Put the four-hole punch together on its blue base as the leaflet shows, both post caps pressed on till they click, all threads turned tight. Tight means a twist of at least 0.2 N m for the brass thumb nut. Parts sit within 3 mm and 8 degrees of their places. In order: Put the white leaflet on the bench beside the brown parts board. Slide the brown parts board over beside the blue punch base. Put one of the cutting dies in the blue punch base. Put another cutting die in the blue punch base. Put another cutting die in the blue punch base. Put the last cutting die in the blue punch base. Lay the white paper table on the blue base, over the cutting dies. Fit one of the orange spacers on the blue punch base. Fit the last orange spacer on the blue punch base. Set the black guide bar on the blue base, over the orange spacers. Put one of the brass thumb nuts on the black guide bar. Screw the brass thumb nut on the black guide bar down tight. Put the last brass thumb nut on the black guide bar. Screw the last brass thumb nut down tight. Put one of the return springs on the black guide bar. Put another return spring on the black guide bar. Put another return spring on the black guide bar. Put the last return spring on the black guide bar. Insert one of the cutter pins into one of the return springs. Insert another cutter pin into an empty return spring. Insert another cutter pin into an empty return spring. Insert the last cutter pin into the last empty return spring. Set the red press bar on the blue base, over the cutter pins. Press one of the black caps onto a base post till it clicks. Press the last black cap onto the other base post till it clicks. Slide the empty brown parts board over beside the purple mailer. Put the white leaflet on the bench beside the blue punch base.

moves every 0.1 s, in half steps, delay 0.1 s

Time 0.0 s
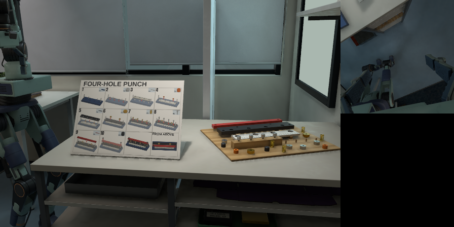C515 R335539575501600500461500408138e303434649

hold
R503500501
R514496508500498500500
R531492520497494499500
R552490533497492499500
R570486548497488499500
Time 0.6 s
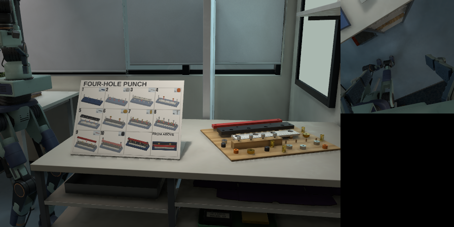C515 R337539577501600500462500407138e303434650

R582484560497486499500e517492538
R585480574497484497500e516490547
R587480586496482495500e508490548
R582480590498482494500e498490546
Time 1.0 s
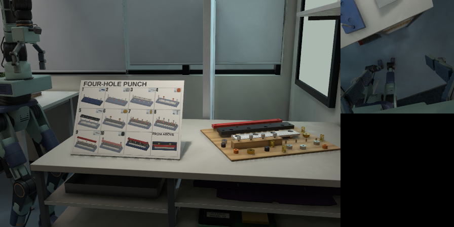C515 R353536588502600497471498404138e306432658

R573482594498482494500e494492541
R563484589498484494500e491494538
R552486583500486496500
R540488568500488496500
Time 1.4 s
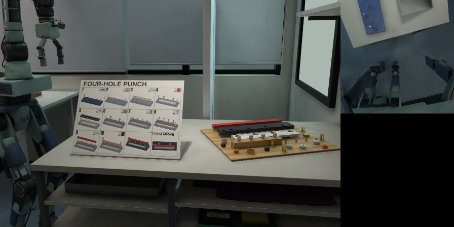C515 R371531611506600494485495401138e305430668

R527492552500490496500
R516496535501494497500
R507498517
hold
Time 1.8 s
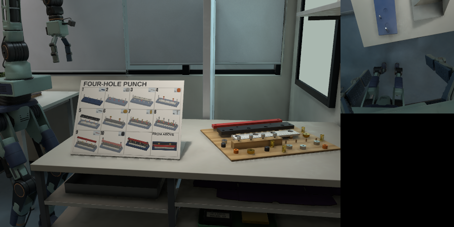C515 R377529623509599494492495400138e303429672

R499500498502500499500
hold
hold
hold
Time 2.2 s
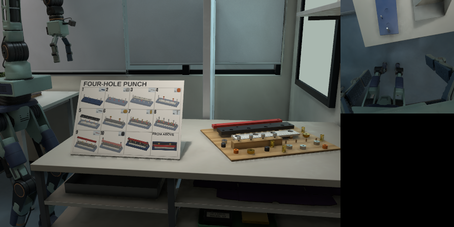C515 R377529623509599495492496400138e303429672

B500498501
B500497502
B499495503
B499494504
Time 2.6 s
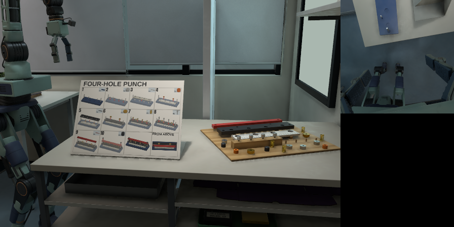C515 R377529622509599495493496400138e302429671

B499493506
B500492507
B499490507
B499488508
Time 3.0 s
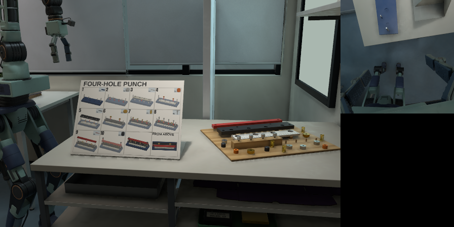C515 R377529621509599495495496400138e301429669

B499487509
B499486510
B498484512
B498483513
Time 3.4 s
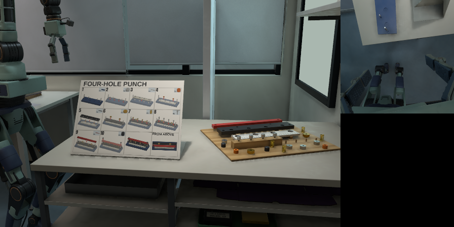C515 R376529619509599496497496400138e299429664

B498482513
B499481514
B499479515
R500500500 B498478516
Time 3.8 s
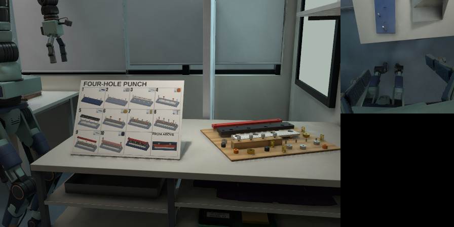C515 R374529615509599496502496400138e296429658

B498477516
B498476517
B498474519
B497473520
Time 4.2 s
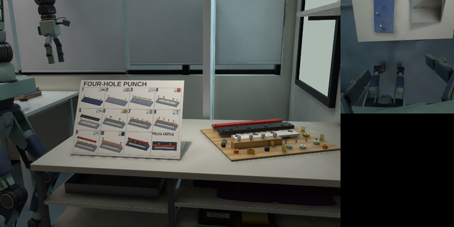C515 R373529611510599496506496400138e292429649

B497472520
B498471521
B498471521
B498469522
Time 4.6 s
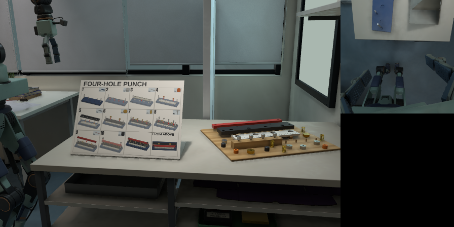C515 R371529605510599497513496401138e289429639

B497468523
B497467524
B497467524
B498466525
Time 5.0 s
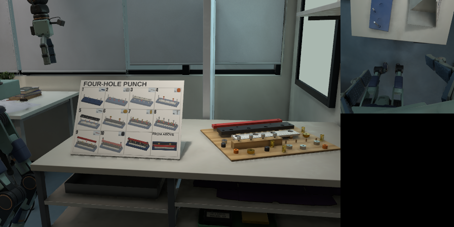C515 R370529599510599498520496402138e285429627

B498465525
B497464526
B497464526
B497463527
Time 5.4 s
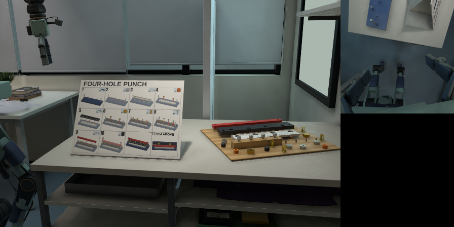C515 R370529592510599499526496404138e283429613

B497462528
B497462528
B497461528
B497460528
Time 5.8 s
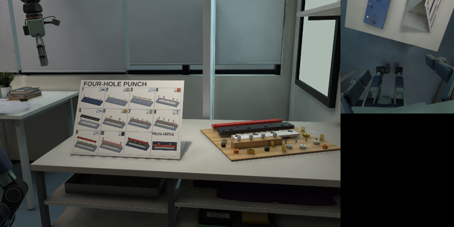C515 R369529584510599500536496407138e281429598

B497460529
B497460529
B497460529
B497459529
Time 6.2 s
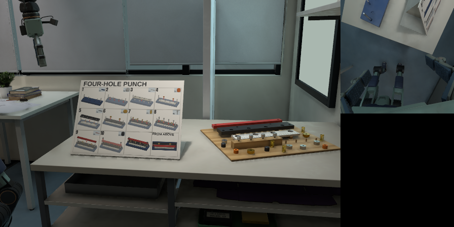C515 R370529575510599500543496410138e281429582

B497458530
B497458530
B497459530
B497459530
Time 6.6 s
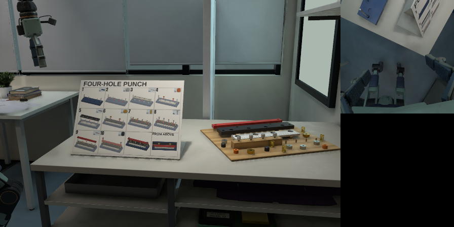C515 R371529567510599501551496414138e282429566

B497458530
B497458530
B497459530
B497459530
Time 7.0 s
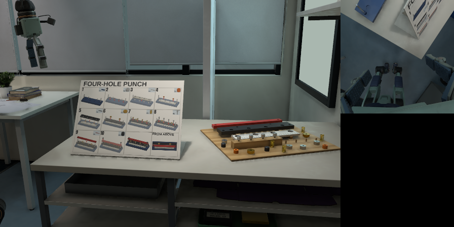C515 R373529559510599502559496419138e285429549

B497459530
B497459529
B497459529
B497460529
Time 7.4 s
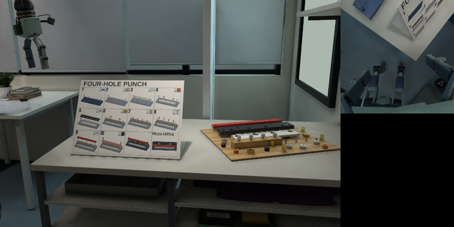C515 R376529551510599503566496425138e288429534

B497460529
B497460529
B497461529
B497462528
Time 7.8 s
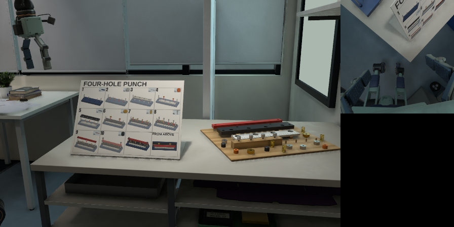C515 R379529543509599504572496431138e294429519

B497462528
B497463527
B497463526
B497464526
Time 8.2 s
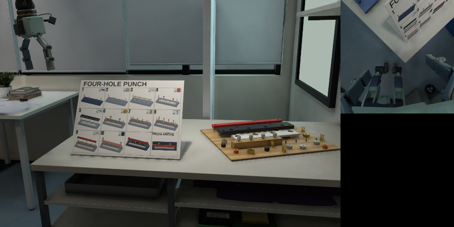C515 R383529537509599505578496437138e300429505

B497465525
B497466525
B497466524
B498466524
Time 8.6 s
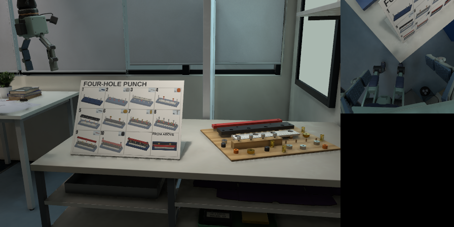C515 R387529532509599505582496443138e307429492

B498468523
B498469523
B497470522
B497471521
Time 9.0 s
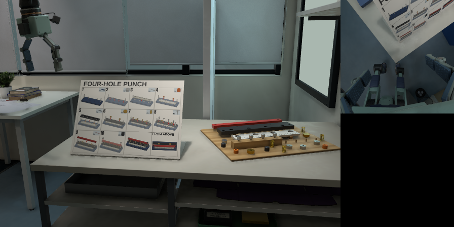C515 R391529526508599506586496450138e314429482

B497472520
B498473519
B498474519
B498476518
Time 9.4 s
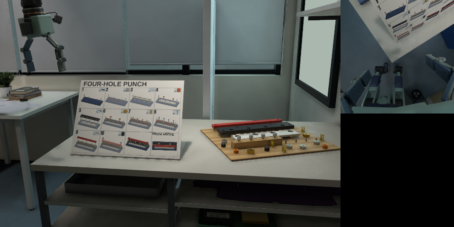C515 R395529522508599507589496455138e320429472

B498477517
B498478516
B498478515
B498480514
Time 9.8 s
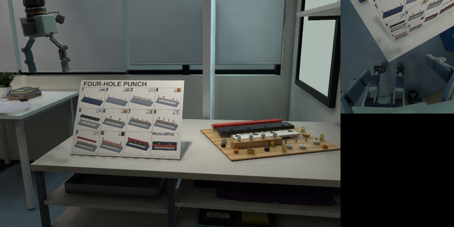C515 R398529518507599507591496460138e327429465

B499482513
B499483512
B499484511
B498486511
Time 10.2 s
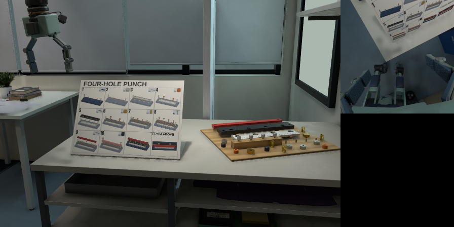C515 R401529516507599507593496463138e332429460

B498487510
B499488509
B499489507
B499491506
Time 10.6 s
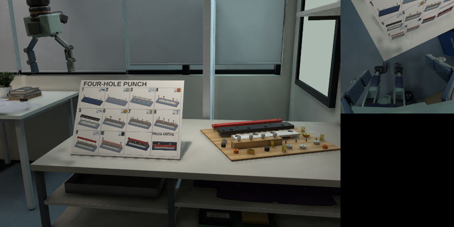C515 R403529514507599507594496466138e335429456

B499493505
B500494505
B500495504
hold
